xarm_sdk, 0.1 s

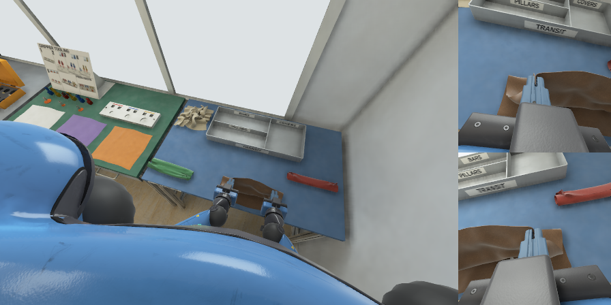R 381 -105 123, 83 1 -56, 0 -100 0, 3. L 380 97 123, 82 0 -57, 0 -100 0, 3. Base. Camera 94 20 896, 49 15 -86, 29 -96 0
right.set_servo_cartesian([381.1, -105.4, 123.1, -179.5, -55.8, -0.2])
right.set_gripper_position(24)
left.set_servo_cartesian([379.7, 97.0, 123.2, 179.8, -55.5, 0.1])
left.set_gripper_position(24)
base.move(0.0, 0.0, 0.0)

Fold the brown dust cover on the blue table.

right.set_servo_cartesian([401.0, -105.5, 142.8, -179.5, -55.9, -0.2])
right.set_gripper_position(5)
left.set_servo_cartesian([399.7, 96.8, 144.0, 179.9, -55.6, 0.1])
left.set_gripper_position(0)
base.move(0.2, 0.0, 0.0)
